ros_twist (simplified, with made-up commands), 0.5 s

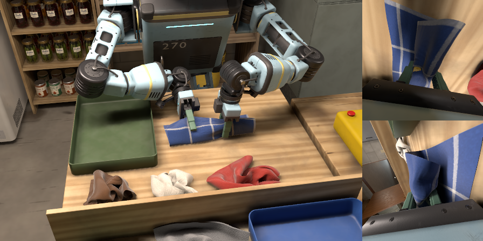R 498 -43 35, 93 9 -36, -36 -1 -93, 27. L 493 63 22, 0 -11 -99, 100 1 -1, 43. Base. Camera 1441 -201 832, -78 10 -62, 14 99 -1

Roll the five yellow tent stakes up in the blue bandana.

right_twist: {linear: {x: 0.000, y: 0.000, z: 0.000}, angular: {x: 0.00, y: 0.00, z: 0.00}}
right_gripper: {position: 0.021}
left_twist: {linear: {x: 0.000, y: 0.001, z: -0.001}, angular: {x: 0.00, y: 0.00, z: 0.00}}
left_gripper: {position: 0.036}
cmd_vel: {linear: {x: 0.000, y: 0.000}, angular: {z: 0.000}}
